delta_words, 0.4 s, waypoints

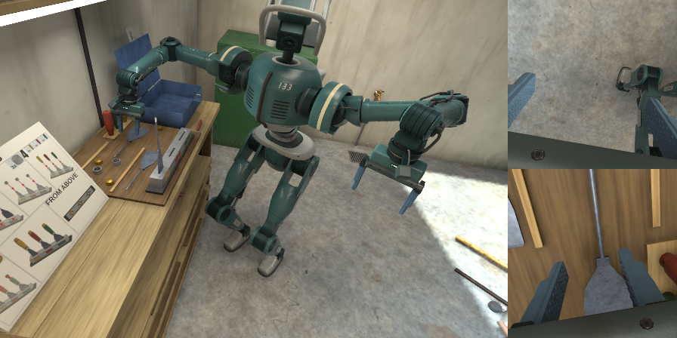R -418 641 988, -8 99 -9, -100 -7 5, 52. L 369 437 507, 0 100 0, -81 0 59, 110. Base. Camera 1481, 8 61 79, 99 -13 0

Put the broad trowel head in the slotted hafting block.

R up 5 cw 1 open 4 L right 0 B500500500
